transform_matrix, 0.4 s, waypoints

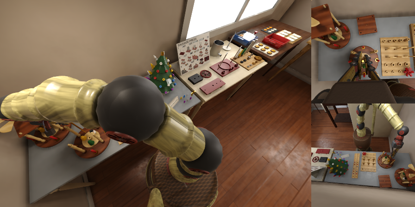R 459 509 1030, 34 6 -94, 17 -99 0, 7. Base. Camera 40 170 1589, 50 -21 -84, -38 -92 1
matrix: 0.925 0.172 0.338 0.459 0.162 -0.985 0.057 0.509 0.343 0.002 -0.939 1.030; gripper: 0.007
base: 0.000 0.000 0.000

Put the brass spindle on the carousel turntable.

matrix: 0.924 0.172 0.341 0.436 0.162 -0.985 0.057 0.505 0.346 0.002 -0.938 1.006; gripper: 0.000
base: 0.000 0.000 0.001
